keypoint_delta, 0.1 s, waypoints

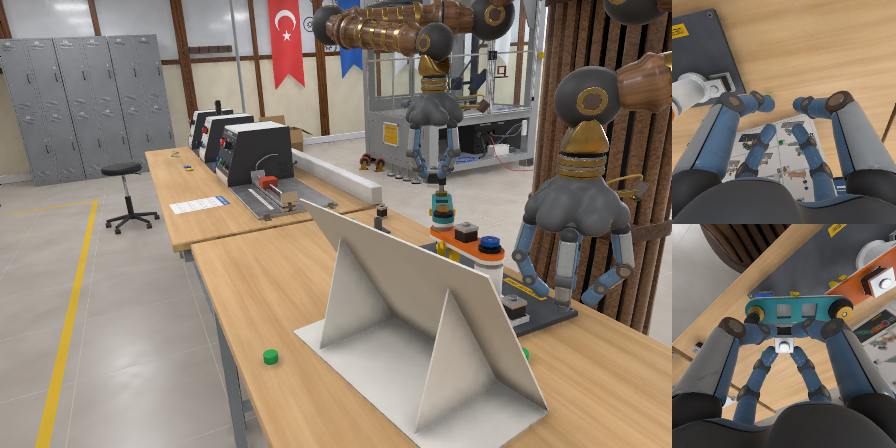R 219 251 1078, 0 100 0, -84 0 -54, 35, tips 0 -27 179, 28 0 179, 0 28 179, -27 0 179. L 330 344 623, 0 100 0, 86 0 -51, 43, tips 0 31 179, 32 0 179, 0 -31 179, -31 0 179. Base. Camera 491, -2 33 94, 100 6 0

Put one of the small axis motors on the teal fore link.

R518517496490499492515499507t500506498i492500496m500491496r507501497 L500500499496499502504499498t500500500i500500501m500500500r500500501 B500500501
